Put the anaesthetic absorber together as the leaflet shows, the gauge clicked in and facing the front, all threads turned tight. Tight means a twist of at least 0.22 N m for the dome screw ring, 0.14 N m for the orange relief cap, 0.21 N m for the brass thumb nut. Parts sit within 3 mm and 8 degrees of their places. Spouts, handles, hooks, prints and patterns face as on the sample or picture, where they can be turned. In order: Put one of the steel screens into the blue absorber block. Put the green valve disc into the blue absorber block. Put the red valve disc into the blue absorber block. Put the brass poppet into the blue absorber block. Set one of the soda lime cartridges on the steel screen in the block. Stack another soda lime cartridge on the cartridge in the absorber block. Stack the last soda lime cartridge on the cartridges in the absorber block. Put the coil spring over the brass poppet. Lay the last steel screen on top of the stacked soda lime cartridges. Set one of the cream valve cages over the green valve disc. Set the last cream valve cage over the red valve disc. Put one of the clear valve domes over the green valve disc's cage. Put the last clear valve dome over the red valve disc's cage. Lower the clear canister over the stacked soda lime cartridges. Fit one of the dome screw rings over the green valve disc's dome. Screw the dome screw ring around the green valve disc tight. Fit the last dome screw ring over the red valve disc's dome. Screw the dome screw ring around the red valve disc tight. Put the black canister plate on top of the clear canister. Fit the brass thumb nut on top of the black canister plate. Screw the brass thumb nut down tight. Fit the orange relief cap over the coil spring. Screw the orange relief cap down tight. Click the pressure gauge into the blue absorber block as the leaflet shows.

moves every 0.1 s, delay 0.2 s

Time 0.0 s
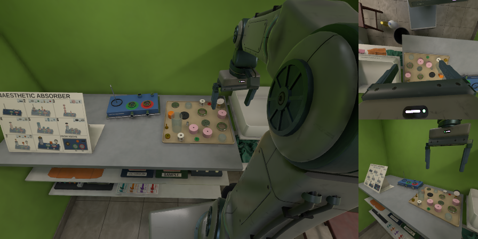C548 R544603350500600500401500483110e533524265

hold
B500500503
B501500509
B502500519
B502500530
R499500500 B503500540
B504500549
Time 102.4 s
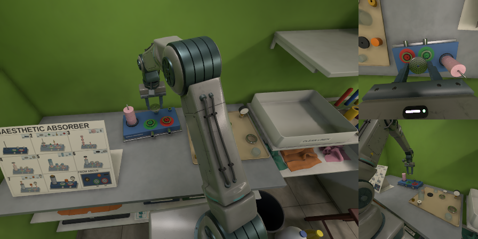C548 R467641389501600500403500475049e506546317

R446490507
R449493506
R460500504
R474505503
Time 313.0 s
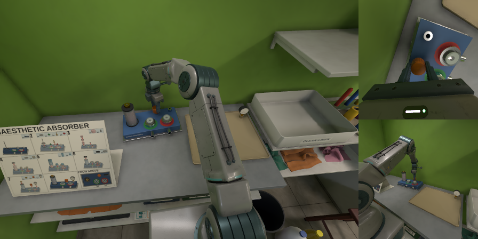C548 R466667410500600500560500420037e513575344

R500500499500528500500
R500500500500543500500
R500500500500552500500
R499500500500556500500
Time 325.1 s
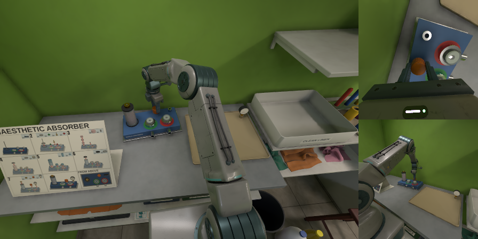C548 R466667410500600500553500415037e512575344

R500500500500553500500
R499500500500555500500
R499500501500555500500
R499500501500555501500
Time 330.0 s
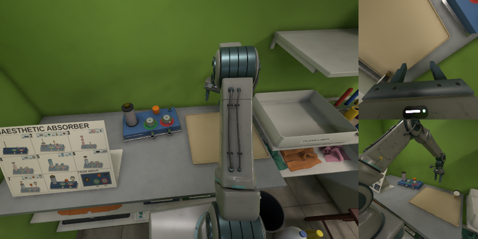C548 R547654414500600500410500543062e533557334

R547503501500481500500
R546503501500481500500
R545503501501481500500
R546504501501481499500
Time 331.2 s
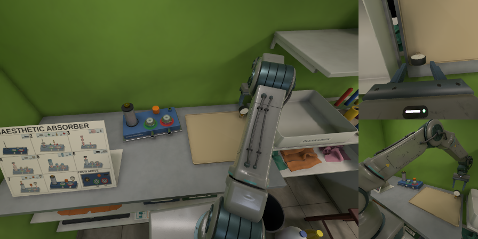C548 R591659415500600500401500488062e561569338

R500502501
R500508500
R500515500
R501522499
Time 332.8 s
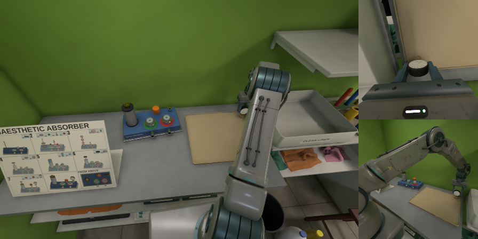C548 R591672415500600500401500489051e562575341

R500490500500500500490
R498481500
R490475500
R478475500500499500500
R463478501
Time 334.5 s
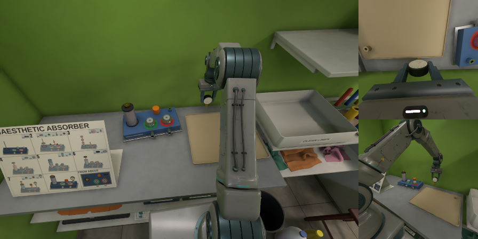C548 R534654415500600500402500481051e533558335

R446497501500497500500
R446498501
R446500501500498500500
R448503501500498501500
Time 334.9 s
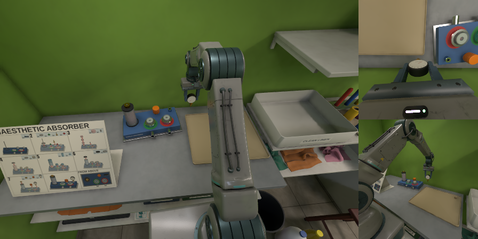C548 R512652415500600500403500478051e523558335

R453505501
R466509500500499500500
R480511501
R492508500
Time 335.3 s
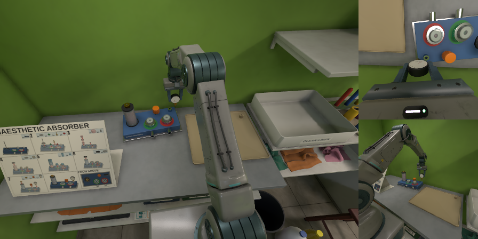C548 R490653415500600500403500475051e513563336

hold
hold
hold
hold
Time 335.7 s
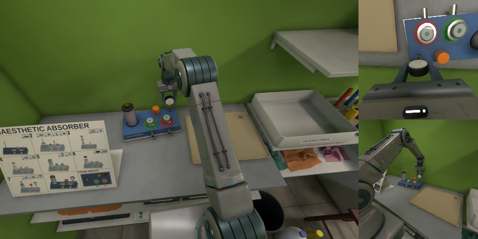C548 R485656415500600500403500475051e510565337

R500501500500500499500
R500503500
R500504500
R501504500
R501503500
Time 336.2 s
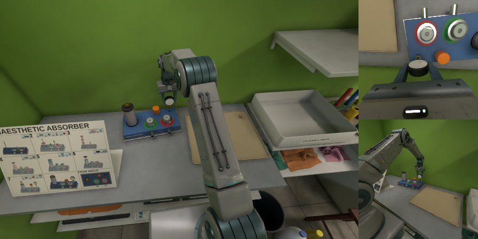C548 R485657415501600500403501475051e510565337

R500503500
R500502500
R500503500
R500504500
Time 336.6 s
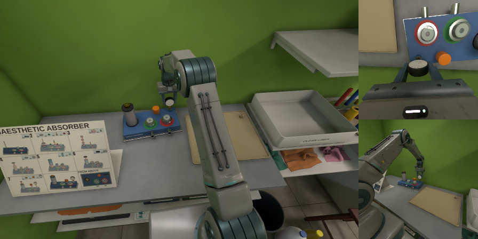C548 R485658415501600500403501475051e510566338

R500505500
R500505500
R500505500
hold
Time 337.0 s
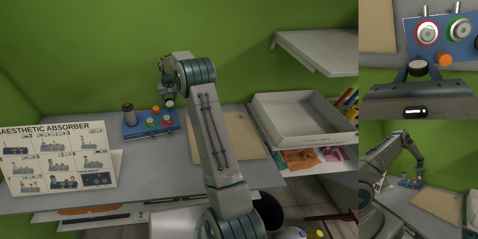C548 R485660415501600500403501475051e510567338

R500502500
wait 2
R500503500
R500505500
hold
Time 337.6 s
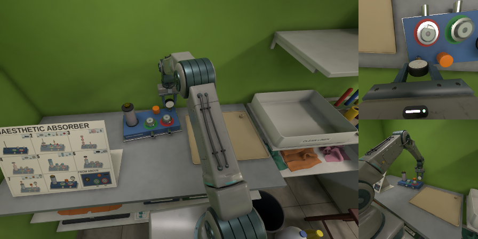C548 R485661415501600500403501475051e509567338

hold
R500508500
R500510500
hold
hold
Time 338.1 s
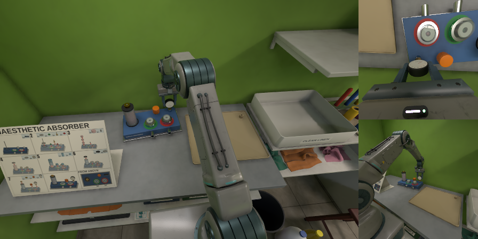C548 R485661416501600501403501475051e509567339

R501509499
hold
R501508500
R501503500
R501498500
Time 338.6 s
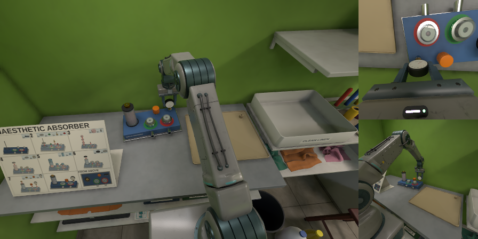C548 R485662416500600501403501475051e509567339

R500497500
hold
R500497500
hold
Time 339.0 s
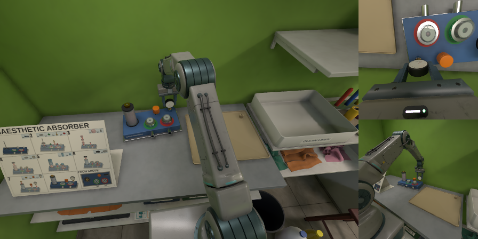C548 R485662415501600500403501475051e510567338

R500500500
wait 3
R500500500500500500521
hold
hold
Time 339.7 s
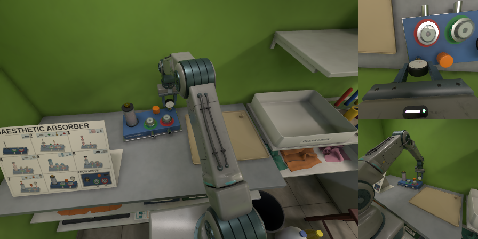C548 R485662415501600500403501475051e509567338

hold
R500499500
R501491499
R501480499
R502465494
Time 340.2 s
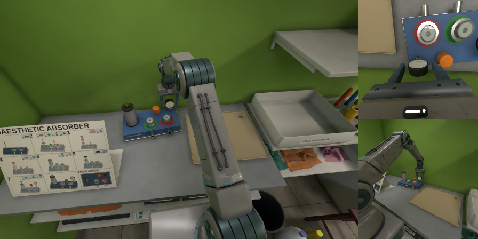C548 R485662415501600500403501475072e509567338

R504455488
R507455476
R510462466
R510475465
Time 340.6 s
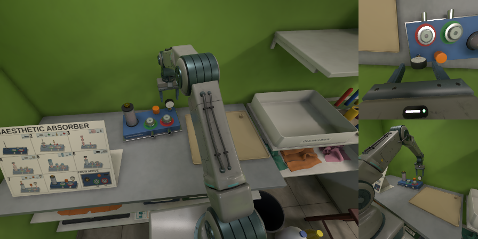C548 R486649413501600500403501475072e511561334

R508486471
R505495483
hold
hold
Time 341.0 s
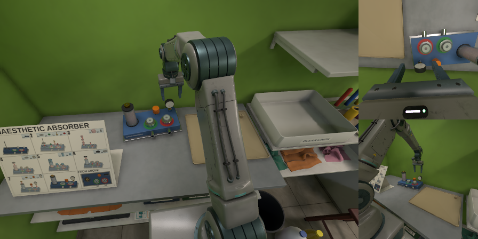C548 R489638401501600500403501475072e515547322

hold
hold
hold
hold
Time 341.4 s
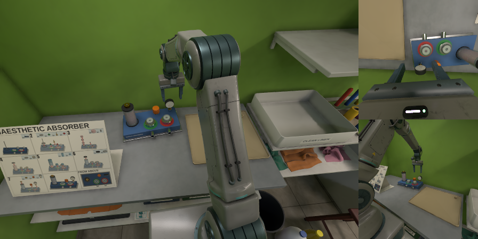C548 R490637399501600500403501475072e515546320

hold
hold
hold
hold
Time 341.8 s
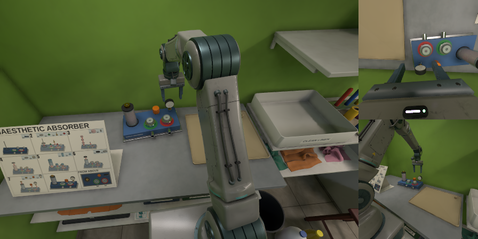C548 R490637399501600500403501475072e515546321

hold
hold
hold
hold
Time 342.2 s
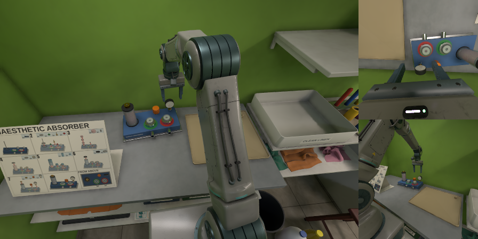C548 R490637399501600500403501475072e515546321

done
